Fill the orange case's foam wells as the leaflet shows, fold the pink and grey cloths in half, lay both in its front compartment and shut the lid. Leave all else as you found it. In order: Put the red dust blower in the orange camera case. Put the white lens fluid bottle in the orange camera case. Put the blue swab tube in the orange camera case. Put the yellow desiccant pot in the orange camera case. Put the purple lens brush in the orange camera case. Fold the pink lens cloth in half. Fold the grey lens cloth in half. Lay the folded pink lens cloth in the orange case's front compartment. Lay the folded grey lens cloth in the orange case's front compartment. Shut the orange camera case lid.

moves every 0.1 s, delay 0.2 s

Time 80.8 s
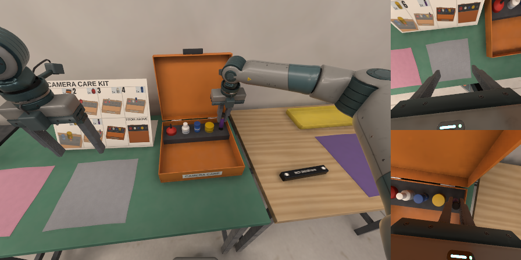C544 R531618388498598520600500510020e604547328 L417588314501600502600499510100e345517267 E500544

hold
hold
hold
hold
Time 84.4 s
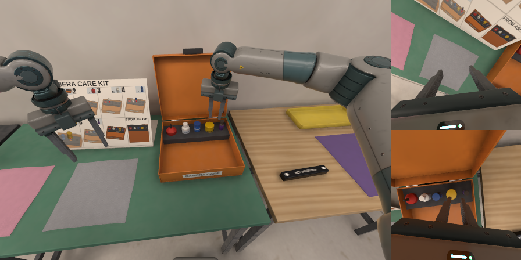C544 R519607379500599517597504477033e594541331 L413602330504600497572499569082e348522276 E500544

R470504478497523504500 L499514519500479499497e504511514
R470504478497523503504 L499514520500479499497e503515514
R470504478497523503500 L499514519499478499497e504514514
R470504478497523503500 L498514519499478499497
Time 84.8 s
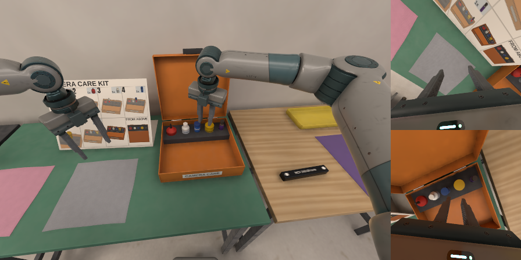C544 R508609372500599513586506450037e586542333 L413608337506600498552499586076e349526280 E500544

R470504478497523504500e476503505 L498513519500478499497
R470504478497523504503e474502505 L499512519500479500497
R470504478497523504500 L499510515500483500497
R469504477497523503500 L500508511500487500497
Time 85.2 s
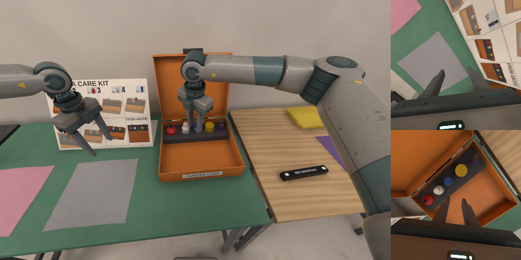C544 R497610364500600509569507428040e578542335 L412613344508600498527500596070e350528284 E500544

R469504478497523503500 L500505506500493500497
R469503478497523503504 L501501502500497500497
R469503478497523504500 L501499500501499500497
R470503478497523504500 L501498499501500500497
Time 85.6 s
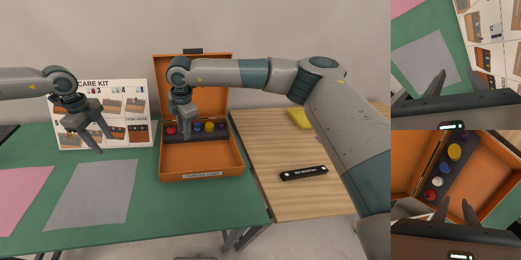C544 R486612357499600506546506411044e569544336 L411616348508600498513501599064e352529286 E500544

R469504478497523504500 L501498499501500500497
R469504479497523504503 L501498499500500500497
R469504479497523503500 L501499499500500500497
R471503479497522503500 L501499499500500500497
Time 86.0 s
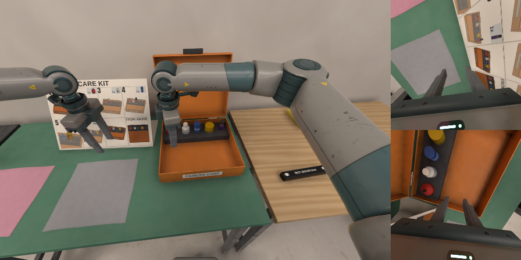C544 R475614350496600503519504402047e561546337 L411616348508600499512500599058e351529286 E500544

R476503482498519503500 L501499499500500500497
R482502486499514502500 L501499499500500500497
R490501492499508502500 L501499499500500500497
R496500496 L501499499500500500497
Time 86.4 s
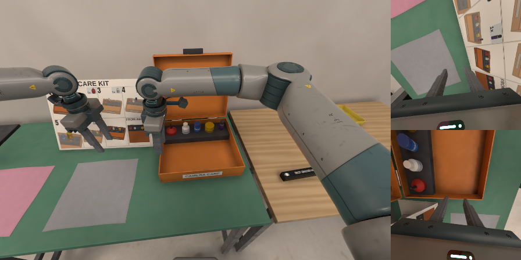C544 R465615343493600501493501400047e554547337 L412616348508600499512500599052e352529286 E500544

L501499499500500500497
hold
hold
B500502501
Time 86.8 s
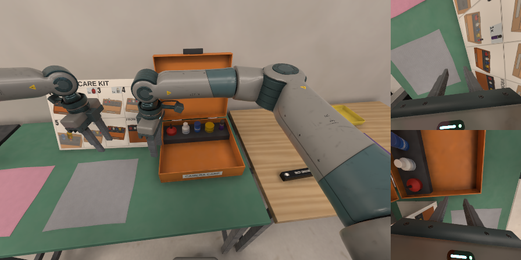C544 R463616342492600501488500401047e553547337 L411616348508600499512500599048e351529286 E500544

B498509503
R500499499 B496519506
L498499498 B494529510
B493539514
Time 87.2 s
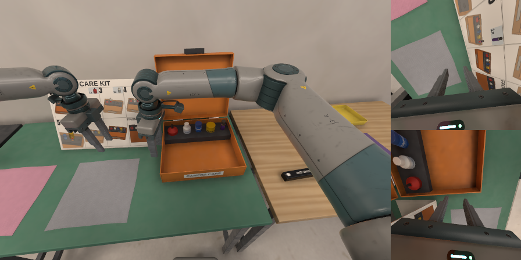C544 R462616342491600501488500401047e551547336 L411616348508600499512500599048e350529286 E500544

B491547516
B490553518
B488558520
B487562522
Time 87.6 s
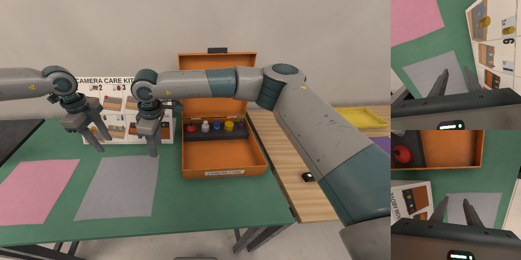C544 R462616342492600501488500401047e553547337 L411616348508600499512500599048e351529286 E500544

B487565523
B487565523
B487564522
B487561521
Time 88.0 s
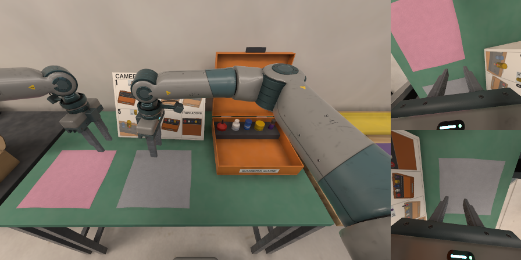C544 R462616342492600501488500401047e553547337 L411616348508600499512500599048e351529286 E500544

B489557520
B490551518
B491544515
B493535512
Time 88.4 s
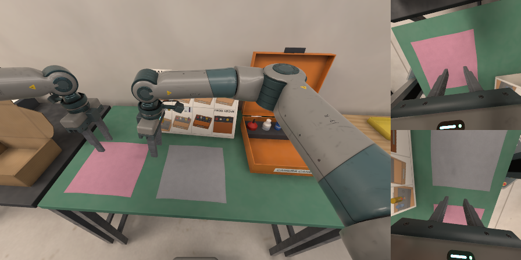C544 R463616342492600501488500401047e554547337 L412616348508600499512500599048e352529286 E500544

B495526509
B497516506
hold
hold
